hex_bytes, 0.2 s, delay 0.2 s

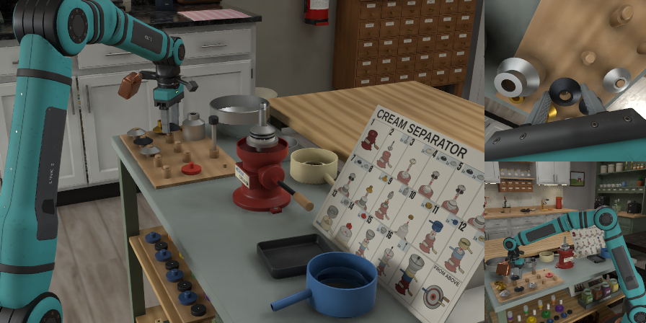R -214 580 1696, 0 100 0, -31 0 -95, 57. Base. Camera 646, 0 38 93, 100 0 0

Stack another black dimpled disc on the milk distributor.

9A19336BB81280F7FE927800800800
